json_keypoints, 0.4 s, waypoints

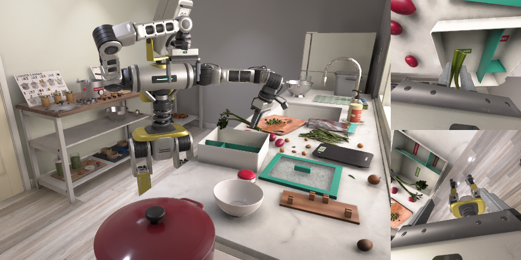R 277 39 343, 0 0 -100, 0 -100 0, 110. L 357 338 137, -24 -22 -95, 50 -86 8, 22. Base. Camera 1329 -307 504, -88 33 -33, 35 94 0
{"right": {"points": [276.7, 38.6, 463.4, 276.7, 103.6, 343.4, 276.6, -26.4, 343.4]}, "left": {"points": [385.1, 364.6, 250.9, 367.0, 320.4, 138.9, 346.4, 356.3, 135.8]}, "base": [0.0, 0.0, 0.000]}

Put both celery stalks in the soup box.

{"right": {"points": [276.4, 38.5, 463.7, 276.4, 103.6, 343.7, 276.4, -26.4, 343.7]}, "left": {"points": [396.5, 351.6, 250.3, 380.3, 305.1, 139.0, 358.0, 338.1, 135.7]}}
